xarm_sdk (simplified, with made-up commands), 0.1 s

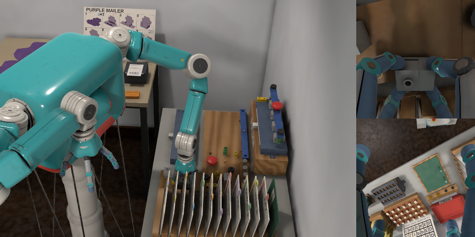R 283 -248 502, 0 0 -100, 78 63 0, 126, tips 0 -73 123, 72 0 123, 0 72 123, -72 0 123. L 344 243 31, 0 0 -100, 56 83 0, 40, tips 0 26 123, 26 0 123, 0 -27 123, -27 0 122. Base. Camera 896 -935 1388, -35 70 -62, 89 45 1
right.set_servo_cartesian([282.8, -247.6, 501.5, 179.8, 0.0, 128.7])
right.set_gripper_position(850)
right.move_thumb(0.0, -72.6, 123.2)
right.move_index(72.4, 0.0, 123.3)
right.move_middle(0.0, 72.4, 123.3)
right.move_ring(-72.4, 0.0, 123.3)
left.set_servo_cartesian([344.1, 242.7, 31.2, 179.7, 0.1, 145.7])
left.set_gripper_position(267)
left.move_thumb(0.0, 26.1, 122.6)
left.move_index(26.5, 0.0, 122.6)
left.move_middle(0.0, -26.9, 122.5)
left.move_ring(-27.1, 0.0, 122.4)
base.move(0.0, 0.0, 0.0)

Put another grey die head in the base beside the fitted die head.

right.set_servo_cartesian([282.4, -247.6, 501.6, 179.7, 0.0, 128.7])
left.set_servo_cartesian([344.8, 242.7, 60.9, 179.7, 0.2, 145.7])
left.set_gripper_position(166)
left.move_thumb(0.0, 11.0, 116.0)
left.move_index(5.4, 0.0, 113.3)
left.move_middle(0.0, -4.6, 112.4)
left.move_ring(-6.0, 0.0, 113.1)
